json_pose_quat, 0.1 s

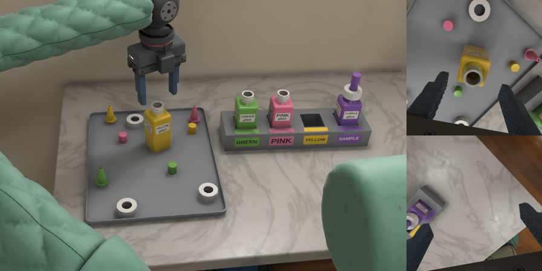R 760 -235 282, 0 0 -100, -34 -94 0, 110. L 677 376 150, 0 0 -100, 63 -78 0, 64. Camera -261 214 829, 77 5 -64, 10 -99 4
{"right": {"position": [0.760, -0.235, 0.282], "rotation": [0.002, 0.985, -0.174, 0.000], "gripper": 0.110}, "left": {"position": [0.677, 0.376, 0.150], "rotation": [0.002, 0.943, 0.332, 0.001], "gripper": 0.064}}

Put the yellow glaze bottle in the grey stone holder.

{"left": {"position": [0.678, 0.375, 0.134]}}
